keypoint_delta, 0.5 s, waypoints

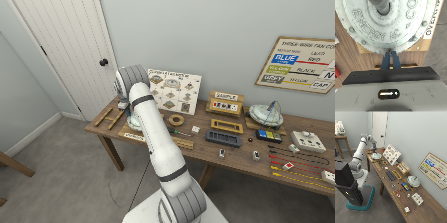R -275 638 671, -1 100 0, -24 0 -97, 8. Base. Head -35 43. Camera 706, 0 68 74, 100 0 0

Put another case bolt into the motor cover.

R501503502498500492502500507 B500500500
